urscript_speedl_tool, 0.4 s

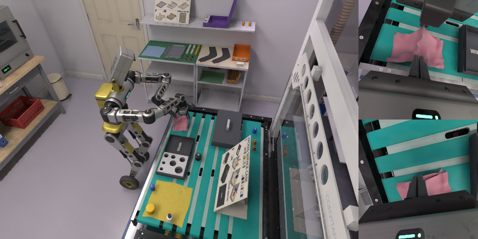R 25 1301 1289, 30 95 -7, -24 0 -97, 3. L -85 1302 1316, 65 74 -16, -24 0 -97, 2. Base. Camera 1370, -3 71 70, 100 4 0

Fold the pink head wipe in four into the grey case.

speedl(in_tool([0.065, 0.010, -0.196, 0.00, 0.00, 0.00]), a=5) # right
rq_move(242) # right
speedl(in_tool([0.138, 0.010, -0.151, 0.00, 0.00, 0.00]), a=5) # left
rq_move(249) # left
set_base([0.000, 0.000, 0.000])
